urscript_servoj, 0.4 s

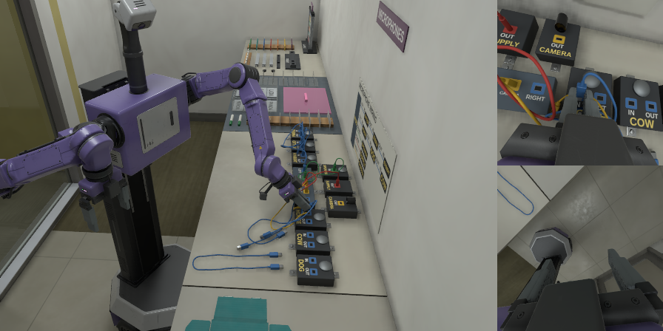R joints 80 98 128 120 -14 -148 86, 346 -429 290, 0 0 -100, 0 -100 0, 94. L joints 117 -1 29 82 -82 -55 128, 657 133 74, 58 31 -75, 47 -88 0, 15. Torso joints 725. Base. Camera 1071 -911 951, -44 71 -54, 85 53 0
servoj([1.3935, 1.7020, 2.2265, 2.0923, -0.2442, -2.5870, 1.5060]) # right
rq_move(0) # right
servoj([2.0493, -0.0092, 0.5081, 1.4359, -1.4246, -0.9524, 2.2414]) # left
rq_move(215) # left
set_torso([0.725])
set_base([0.000, 0.000, 0.0000])

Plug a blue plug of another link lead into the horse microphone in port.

servoj([2.0370, -0.0154, 0.5020, 1.4279, -1.4325, -0.9459, 2.2475]) # left
rq_move(254) # left
set_base([0.000, 0.000, -0.0003])
